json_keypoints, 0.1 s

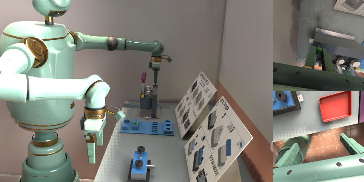R 367 -436 955, 0 0 -100, 0 -100 0, 110. L 544 495 967, 0 -1 -100, -1 -100 1, 16. Base. Camera 562 -1246 1404, -8 96 -28, 100 9 2
{"right": {"points": [366.9, -435.4, 1074.5, 366.8, -370.6, 954.4, 367.0, -500.6, 954.7]}, "left": {"points": [543.9, 496.2, 1087.0, 543.8, 476.8, 967.3, 544.1, 512.7, 966.8]}, "base": [0.0, 0.0, 0.000]}

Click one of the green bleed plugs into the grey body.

{"right": {"points": [366.7, -435.5, 1074.5, 366.7, -370.8, 954.4, 366.9, -500.8, 954.7]}, "left": {"points": [543.4, 496.7, 1074.6, 543.5, 485.3, 954.7, 543.7, 505.4, 954.5]}, "base": [0.0, 0.1, 0.000]}
